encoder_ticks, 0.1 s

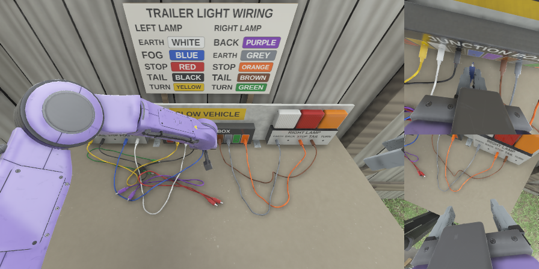R joints 150 102 69 121 -26 -134 43, 377 -406 302, 32 21 -93, 55 -84 0, 80. L joints 121 -4 39 88 -73 -45 100, 595 1 64, 50 0 -86, 0 -100 0, 11. Torso joints 745. Base. Head 0 46. Camera 131 1 621, 69 1 -72, 1 -100 0
3756,3209,2827,3426,1757,523,2542,80,3430,2007,2486,3044,1215,1535,3184,11,745,0,0,2048,2053,2575

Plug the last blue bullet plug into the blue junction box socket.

3756,3209,2827,3426,1757,523,2542,80,3426,2006,2484,3038,1212,1538,3183,0,745,0,0,2048,2053,2575
